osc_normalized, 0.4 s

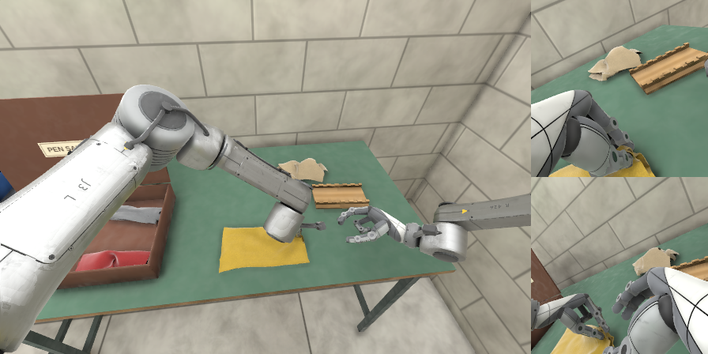R 490 -288 937, -1 93 -38, 100 1 0, 45, tips 14 20 134, 25 81 136, 7 81 135, -11 43 71. L 549 -161 863, -2 -23 -97, -100 9 0, 0, tips 17 -40 135, 27 -55 136, 7 -54 135, -11 -46 60. Base. Camera 135 -12 1509, 72 -9 -69, -12 -99 0

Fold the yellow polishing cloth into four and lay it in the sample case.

[0.000, 0.000, 0.000, 0.000, 0.000, 0.000, 0.13, 0.000, 0.000, 0.000, 0.000, 0.000, 0.000, 0.000, 0.000, 0.000, 0.000, 0.000, 0.000, -0.072, 0.027, 0.198, -0.038, 0.003, 0.001, 1.00, 0.000, 0.000, 0.000, 0.000, 0.000, 0.000, 0.000, 0.000, 0.000, 0.000, 0.006, 0.007, 0.000, 0.000, 0.000]
